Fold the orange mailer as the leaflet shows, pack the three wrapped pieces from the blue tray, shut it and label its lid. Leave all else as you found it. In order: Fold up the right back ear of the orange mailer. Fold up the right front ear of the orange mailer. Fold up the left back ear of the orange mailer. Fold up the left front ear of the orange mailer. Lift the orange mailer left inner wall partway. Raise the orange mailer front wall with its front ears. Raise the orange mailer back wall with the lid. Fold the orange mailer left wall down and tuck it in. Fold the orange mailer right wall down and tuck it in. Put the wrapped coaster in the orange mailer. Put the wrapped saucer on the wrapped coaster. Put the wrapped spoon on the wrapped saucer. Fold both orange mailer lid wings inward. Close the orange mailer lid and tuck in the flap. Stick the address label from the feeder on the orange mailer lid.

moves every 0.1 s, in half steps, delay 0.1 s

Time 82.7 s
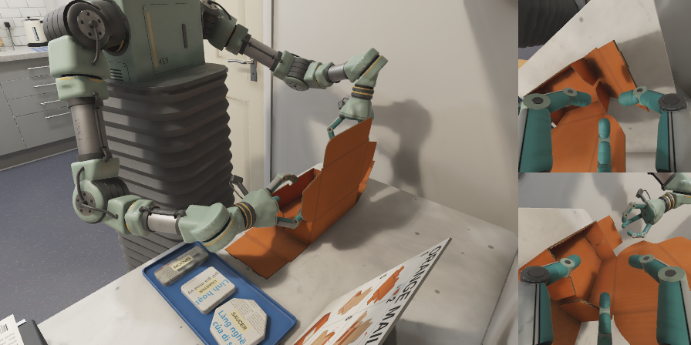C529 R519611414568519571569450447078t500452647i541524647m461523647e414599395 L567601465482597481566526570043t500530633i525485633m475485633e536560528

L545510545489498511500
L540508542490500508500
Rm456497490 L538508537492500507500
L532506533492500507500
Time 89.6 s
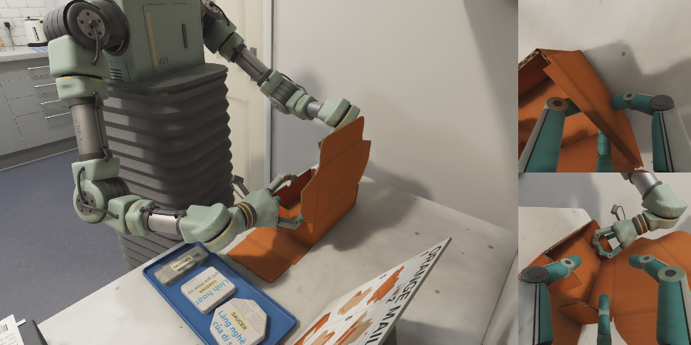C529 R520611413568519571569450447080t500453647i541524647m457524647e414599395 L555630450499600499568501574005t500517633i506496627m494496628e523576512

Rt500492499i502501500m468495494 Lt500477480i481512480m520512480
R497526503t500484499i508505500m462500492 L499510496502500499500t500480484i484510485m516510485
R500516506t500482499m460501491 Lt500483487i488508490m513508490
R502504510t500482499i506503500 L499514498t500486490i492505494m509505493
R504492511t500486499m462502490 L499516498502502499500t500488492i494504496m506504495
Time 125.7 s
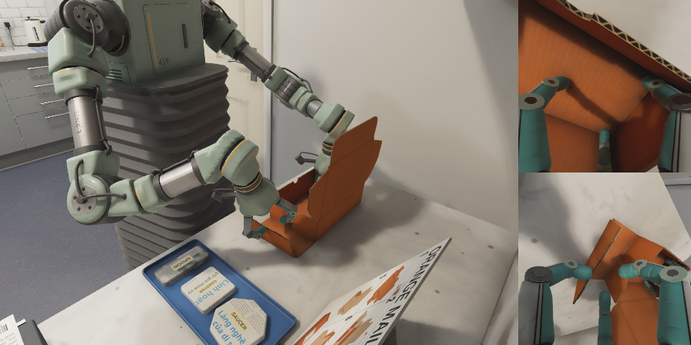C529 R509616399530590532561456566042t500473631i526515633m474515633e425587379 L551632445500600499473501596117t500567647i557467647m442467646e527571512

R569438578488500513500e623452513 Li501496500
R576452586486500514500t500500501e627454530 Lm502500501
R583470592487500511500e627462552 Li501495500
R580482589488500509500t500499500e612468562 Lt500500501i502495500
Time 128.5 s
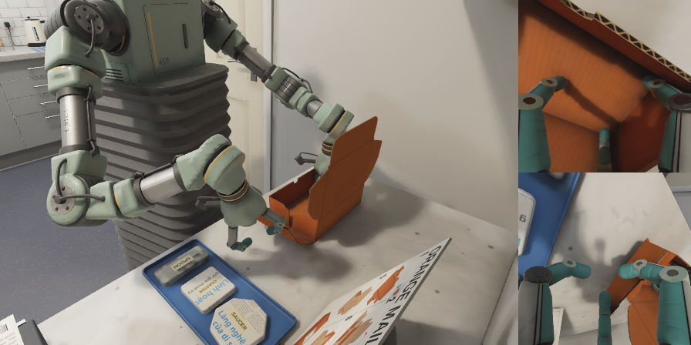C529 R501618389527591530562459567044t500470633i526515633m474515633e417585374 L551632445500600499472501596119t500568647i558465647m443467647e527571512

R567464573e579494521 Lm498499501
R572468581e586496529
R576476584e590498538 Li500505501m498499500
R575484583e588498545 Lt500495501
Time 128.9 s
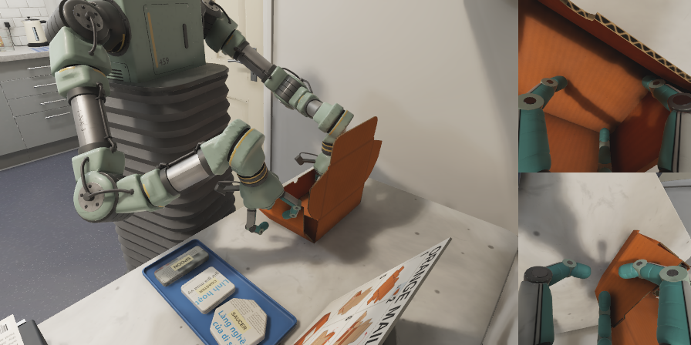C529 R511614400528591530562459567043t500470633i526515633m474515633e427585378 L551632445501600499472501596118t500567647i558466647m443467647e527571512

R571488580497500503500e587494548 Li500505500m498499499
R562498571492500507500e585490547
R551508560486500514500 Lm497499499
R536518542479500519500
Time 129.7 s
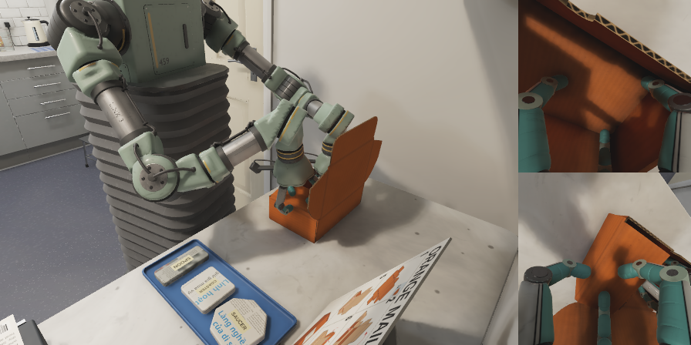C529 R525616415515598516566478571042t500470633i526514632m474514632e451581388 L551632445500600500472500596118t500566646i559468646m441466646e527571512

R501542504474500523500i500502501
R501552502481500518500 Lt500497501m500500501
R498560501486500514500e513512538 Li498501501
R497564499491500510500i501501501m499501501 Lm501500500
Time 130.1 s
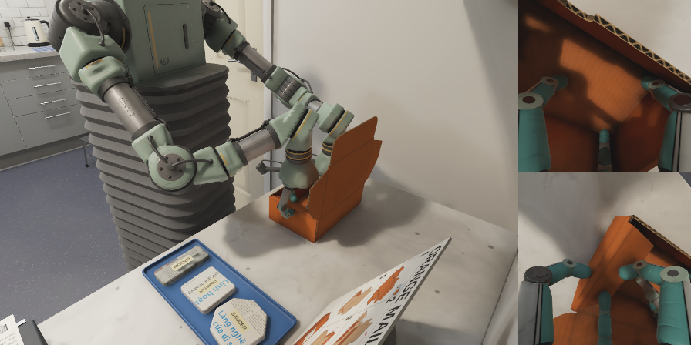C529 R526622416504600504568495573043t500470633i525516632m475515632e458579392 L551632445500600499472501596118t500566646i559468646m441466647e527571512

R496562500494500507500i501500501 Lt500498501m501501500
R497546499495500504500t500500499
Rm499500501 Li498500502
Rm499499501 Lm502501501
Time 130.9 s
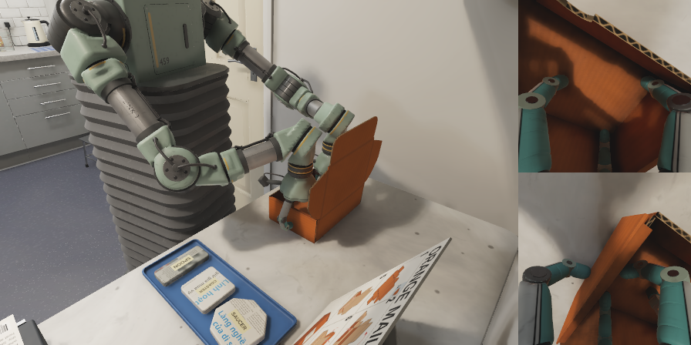C529 R525631416500600500568500573044t500470632i526516633m474516633e458581397 L551632445499600499472501596118t500566647i558468647m441466647e527571512

hold
Rt500503501i499498500m501498500 Li497498501
R497498499t500506501i496497500m505497500 Lt500499501i497498501m504502501
R497498497 Lt500500501i497498500
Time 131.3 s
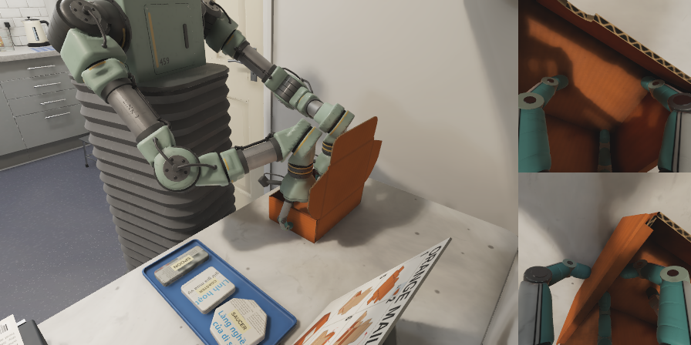C529 R525632415500600500568500573043t500471633i526515633m474515633e458582397 L551632445499600499473501596118t500566646i558468647m441466646e527571512

R497498497t500500499i495497499m505497499
R497498497t500498499i495497499m505496499 Li497497500m504502501
R497498497501500497500i495497499m505496499 Lm505502501
R494496496505500496500i495497500m505496499 L496516506
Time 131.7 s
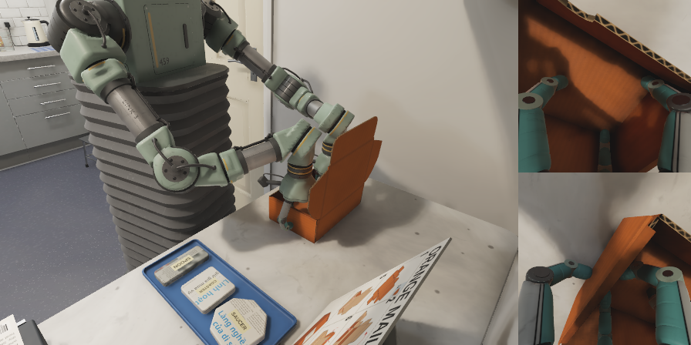C529 R525631415500600500568500573036t500472633i521513633m479513633e458582397 L551632445500600500473500596118t500566647i558467646m441466646e527571511

R494496496508500493500i496496500m505496499
R493496494510500492500i496496499m505496499 Li497498501m505502502
R496496495510500492500i495495499m505495499 Lt500501500
R496496495510500492500i495495499m505495499 Lm506502502
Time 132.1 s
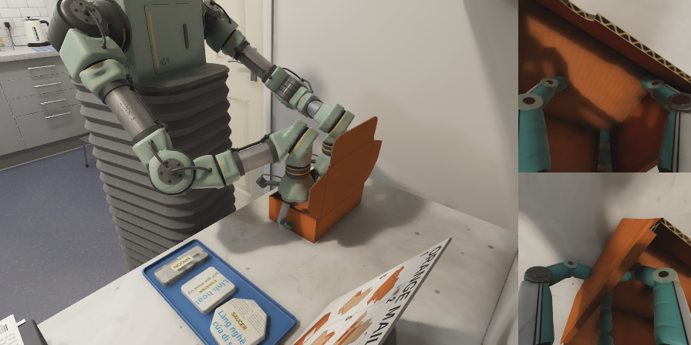C529 R525631415504600504568495573032t500472632i518513634m482513634e456582396 L551632445500600500472500596118t500566647i557466646m441466646e527571511

R496496495508500493500i495495498m505494498
R496498495506500493500i494495498m506494498 Li498500501
R496498495501500497500i494494498 Li499500501
R496498495496500501500m506494498 Lt500501500i499501501m506502501
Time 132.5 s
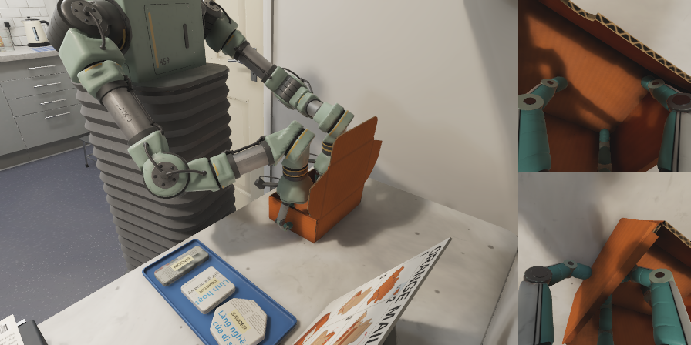C529 R525631415508599508567489573027t500472632i515511634m485511635e453583394 L551632445500600499472501596118t500567647i557465647m442466647e527571512

R496502495492500507500t500496501i495494498m506494498
R496504495485500512500i494494498m506494498
R495504493487502511500i494494498m506493498 Li499501500m505503500
R495504493i494494498m506493498
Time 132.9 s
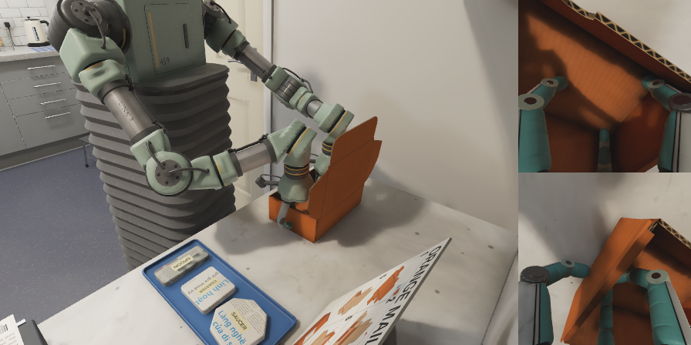C529 R525630416505600505567493574025t500468633i512510635m489510635e455583395 L551632445500600499472501596118t500567647i557465647m442466647e527571512

R495504491494500507500i494493498m506493498 Li499502500
R495504491497500503500m506493497
Ri494493497m505493497
Rt500507497i490490490m510490490
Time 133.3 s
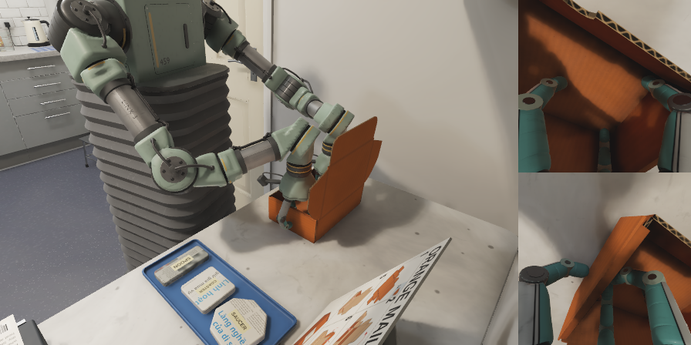C529 R525630416502600502568497574021t500468633i508509635m492509635e457582396 L551632445500600499472501596117t500567647i558465646m443467646e527571511

Rt500517491i479484477m521483477 Li499503501
Rt500524485i473480464m528480463 Lm503502501
Rt500523486i474481465m527480464
Ri474484467m526484466 Lm501502501
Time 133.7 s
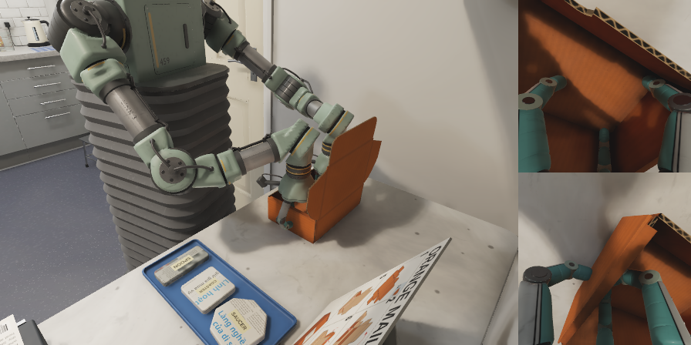C529 R524631415501600502568498573007t500476630i506500630m495500631e456582396 L551632445500600499472501596118t500568647i559466646m444467646e527571511

R500492500505500496500t500521488i469487468m530486467 Li498503501
R501490502508500493500 Lt500499500m501501501
Rt500521486i469486466 Li498504501m500500501
R501496502503500497500i470487464m530486463
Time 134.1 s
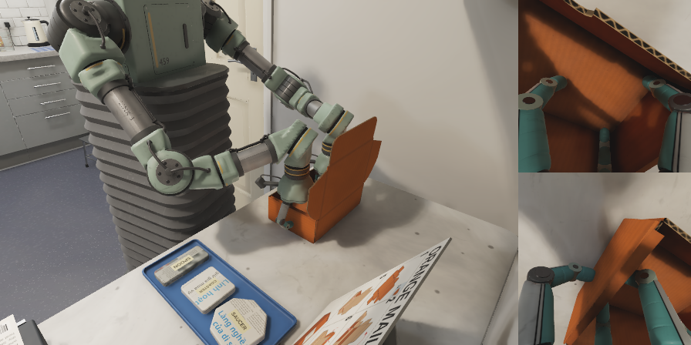C529 R524631414504600504568495573005t500478631i505499633m496499633e455582395 L551632445500600499472501596118t500568646i559466646m444468647e527571512

R501500502495500504500t500521484 Lt500498500
R501502502488500509500i470487463 Lm499500501
Lt500498501i497504501
R501500502492500507500
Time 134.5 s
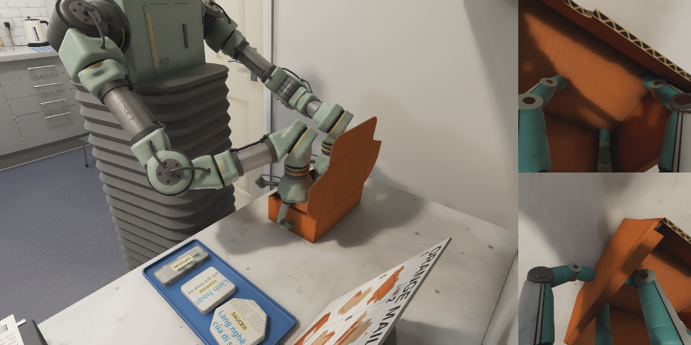C529 R524631414502600502568497573005t500478631i505499633m496499633e455582395 L551632445501600499472501596118t500568646i558466646m444467647e527571512

Lt500498501i497504501m498499500
Lt500498501i497504501
Lm497499500
Lt500497501
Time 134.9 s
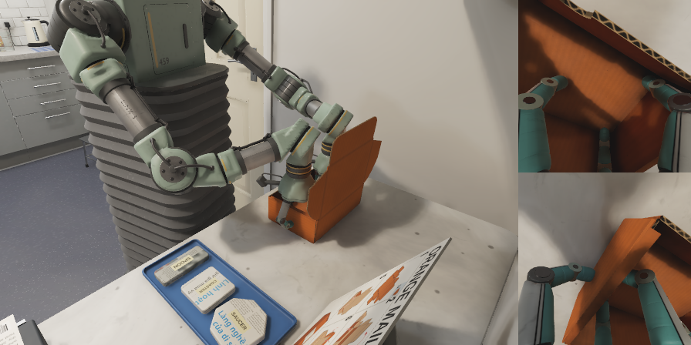C529 R524631414500600500568500573005t500478632i505499633m496499633e457581396 L551632445501600499472501596117t500567647i558467647m444467647e527571512

Rt500519485i471488467m529487466 L496510506
R500502500t500516489i474489474m526489473 L493486503
R500504500t500512492i478491480m522491479 L490454495i498503501m496499499
R498508501t500509494i481493484m519493484 L487416488500498500500
R496510501t500508495i483494487m517494486 L486382482500496500500t500501500i501499500m500500499
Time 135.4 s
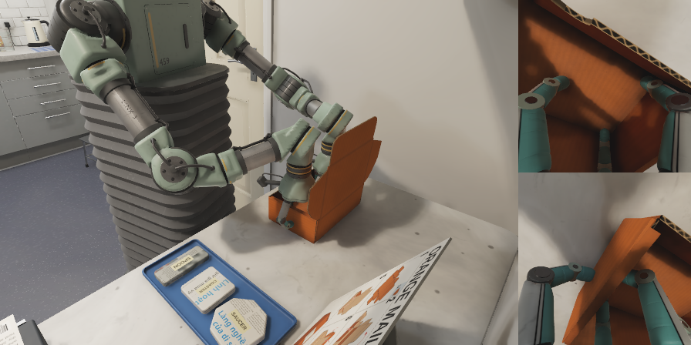C529 R525631414500600500568500573005t500478631i505499633m496499633e457581396 L550631445500600500472500596115t500565647i556469647m441466647e527571512

R494510502t500507496i484495488m516495488 L484370480t500502499i502497499m501500500
R494510502t500506497i485496489m515495489 L486380480
Rt500505498i486496490m514496490 L491414487m501500500
L493452494
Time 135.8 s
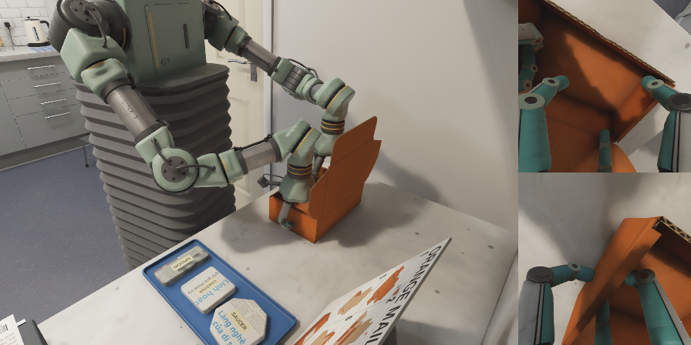C529 R525631414500600500568500573006t500477630i505499633m496499633e457581396 L548613442500600499471501596117t500567647i557467647m441466646e533562511

R496508501i487497491
Rt500504499m513496491
hold
hold
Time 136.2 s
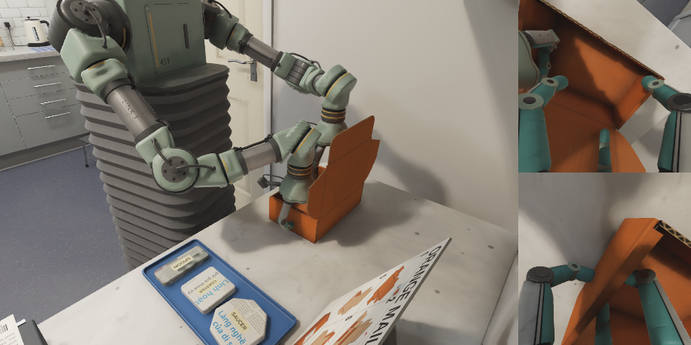C529 R525632414500600500568500573006t500477630i505499633m496499633e457581396 L547607441500600500471500596117t500567647i558467647m442467646e535558510

L475494508483492506500t500494500i495503500m506503500
L450492515466482513500t500488500i489506500m511506500e487546572
L420488527446470521500t500489500i489506500m511506500e471574619
Ri487497492 L400488534433464526500t500493500i489506500m511506500e448596642
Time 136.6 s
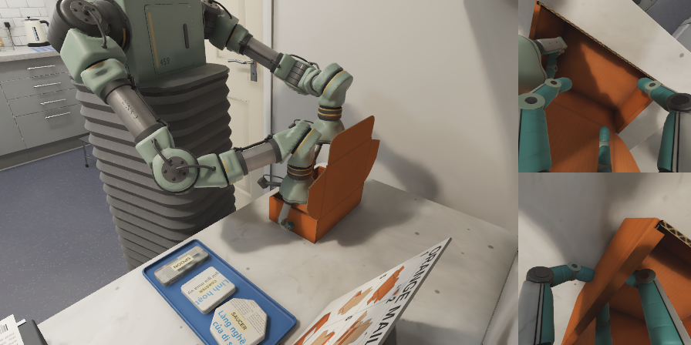C529 R525632414500600500568500573006t500477630i506499633m496499633e457581396 L543607442497599490466508594101t500558647i551471647m449471646e535560514

L389494530429462527500t500496500i495503500m505503500e421610644
L388508520433464526500t500496500i496503500m504503500
L403534493451474519500t500494500i497502500m503502500
L421558468470484512500t500499500i492504500m508505500
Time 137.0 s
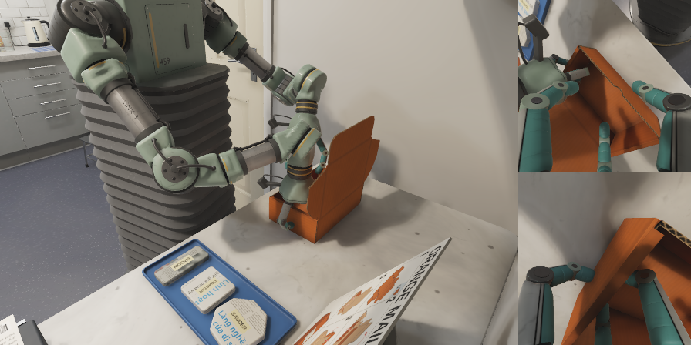C529 R525632414500600499568500573006t500477630i506499633m495499634e457582396 L527607445489589455446533578085t500552647i543475646m457475646e525575535

L439564447t500484498i475514494m525514494
L451558440t500494499i494504499m506504499
L465548447t500501500i507496501m493496501
L477540464
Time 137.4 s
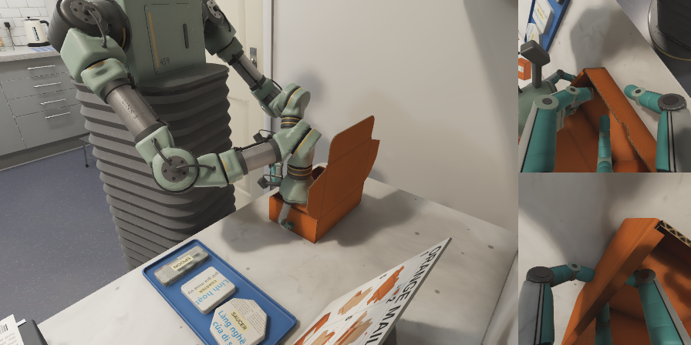C529 R525632414500600500568500573006t500477630i506499633m495499634e457581396 L517616438488584447441537572057t500542646i529483645m471483644e513587536

L489534483
L499532496e480516493
L504528505
L509528512
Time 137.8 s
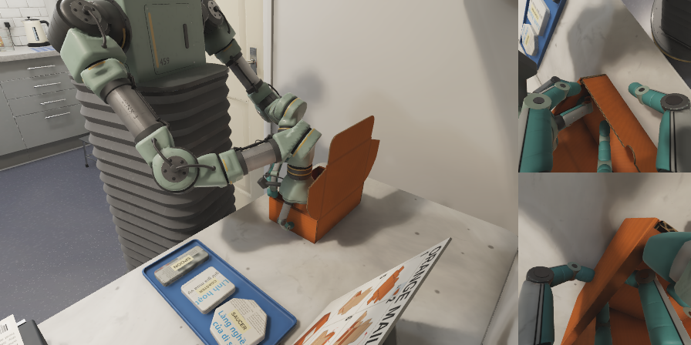C529 R525632414500600499568500573006t500477630i506499633m495499634e457581396 L516621434488583446441538571079t500547646i542476646m460477647e509590532

L512532515
L512534515i494502501
L514538514i490504501
L512538515i485506501
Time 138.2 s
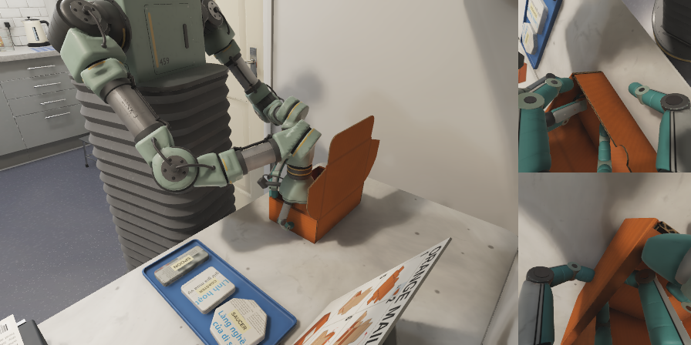C529 R525632414500600499568500573006t500477630i505499633m495499634e457582396 L517624436487582444441539571087t500548646i553472645m460477647e508591535

L511536513i481508501
Li475510501
Li469512501
Li465514501
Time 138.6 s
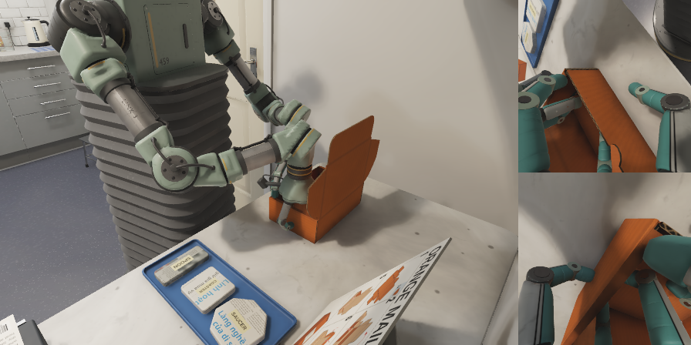C529 R525632414500600499568500573006t500477630i505499633m495499634e457581396 L519625438486580442441540570092t500548646i560469644m460477647e507592537

Li461516500
Li458517499
Li455518497
Li453519495
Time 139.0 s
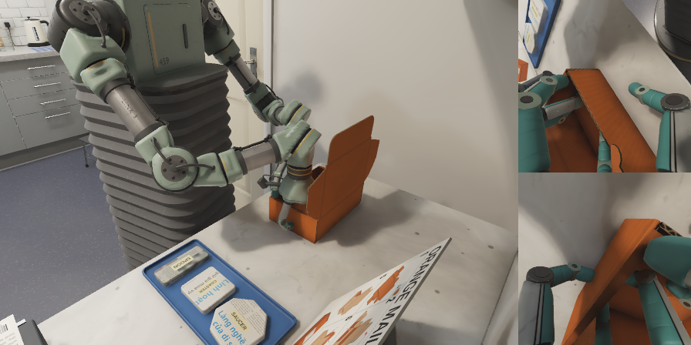C529 R525632414500600499568500573006t500477630i505499633m495499634e457581396 L518625437485580442441540570091t500548646i558469645m460477647e507592537

Li450520494
Rm513496490 Li449520492
R496504501 Li449520491
Rt500502500i493498496m507498496 Li449520490
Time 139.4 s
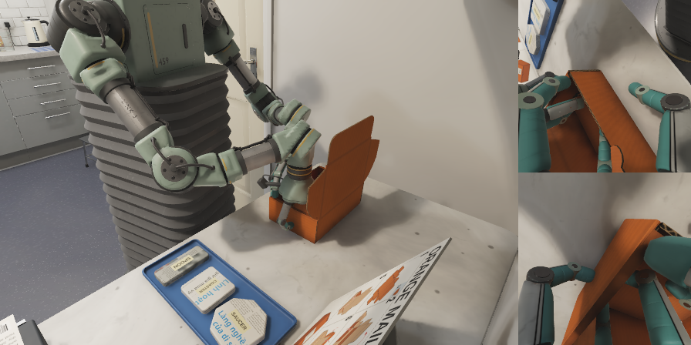C529 R525632414500600499568500573006t500477630i505499634m495499634e457581397 L518625437485579441441541570089t500548646i556470646m460477647e507592537

Rt500499500i500499500m501500500 Li449520489
Rt500498500i501501500m499500500 Li449520488
Rt500497500i502501499m498501499 Li449520488
Rt500496500i503502499m497502499 L508530510
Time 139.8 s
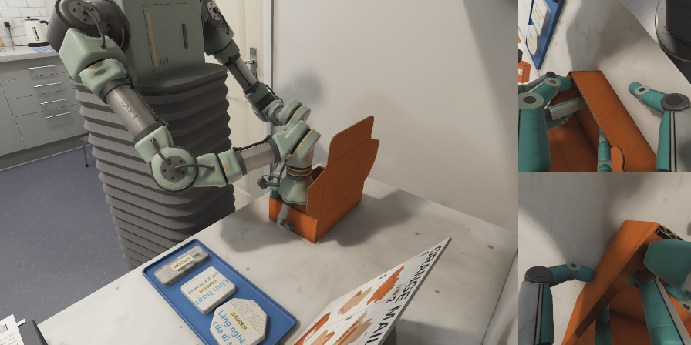C529 R524633415500600500568500573009t500476630i507500634m494500635e457582397 L518624437485579441441541570088t500548646i554471646m460477647e507592537

Rt500493501i509506499m491506499
Rt500491506i519513500m479514499 Li450519488
Rt500492507i516512500m483513499
Rt500497503i510509499
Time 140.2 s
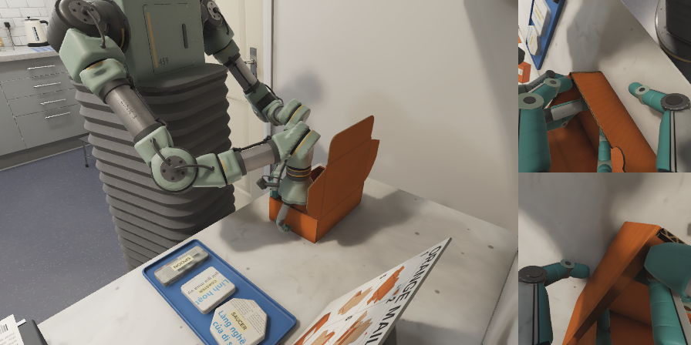C529 R524633415500600500568500573034t500467634i519508633m480509633e457582397 L518624437485579441441541570087t500548646i553470646m460477647e507592537

Rt500501498
Rt500504497m499501500 Li450519488
Rt500505498
R499490498
